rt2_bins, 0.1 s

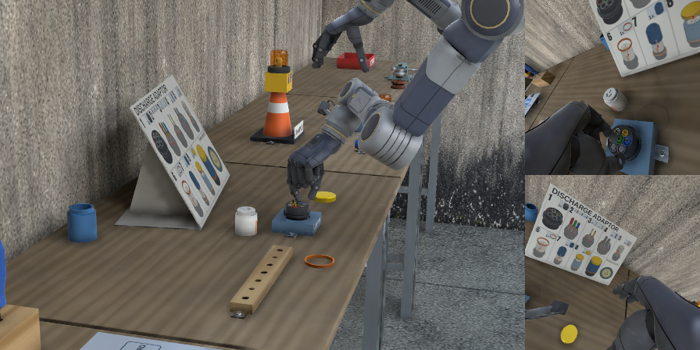R 494 -164 1190, 0 0 -100, 100 0 0, 96, tips 15 -12 123, 21 106 124, 4 106 125, -13 107 122, -28 104 102. L 494 29 935, 0 0 -100, -64 -77 0, 7, tips 15 -31 124, 16 -62 125, 7 -44 65, -10 -42 58, -22 -41 52. Base. Camera -191 1706 1494, 41 -87 -27, -90 -43 1

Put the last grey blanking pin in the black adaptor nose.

0 128 128 128 128 128 128 0 128 128 128 128 128 128 128 128 128 128 128 128 128 128 128 128 128 128 128 128 128 227 128 128 128 128 128 128 128 128 129 128 129 130 128 128 128 128 128 128
